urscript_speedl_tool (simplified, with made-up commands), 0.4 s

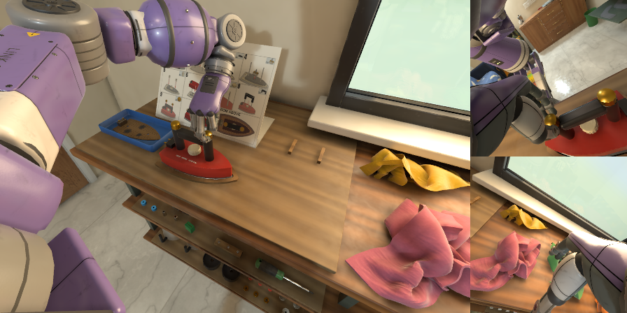R 382 241 49, 0 100 0, 65 0 76, 96, tips 15 -12 123, 21 106 124, 4 106 125, -13 107 122. L -71 312 420, 0 100 -1, 34 0 94, 16, tips 16 -29 124, 25 -60 126, 6 -61 125, -10 -43 56. Base. Head 41 43. Camera 458, 0 68 73, 100 0 0

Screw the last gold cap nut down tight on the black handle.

right: speedl(in_tool([0.000, 0.000, 0.000, 0.00, 0.00, 0.00]), a=5)
right: rq_move(0)
right: set_thumb([0.000, 0.000, 0.000])
right: set_index([0.000, 0.000, 0.000])
right: set_middle([0.000, 0.000, 0.000])
right: set_ring([0.000, 0.000, 0.000])
left: speedl(in_tool([-0.001, -0.001, -0.001, -0.01, 0.00, 0.01]), a=5)
left: rq_move(199)
left: set_thumb([-0.002, 0.037, 0.006])
left: set_index([0.004, -0.025, 0.004])
left: set_middle([0.000, -0.018, 0.005])
left: set_ring([0.000, 0.000, 0.000])
set_base([0.000, 0.000, 0.000])
set_head([0.00, 0.00])
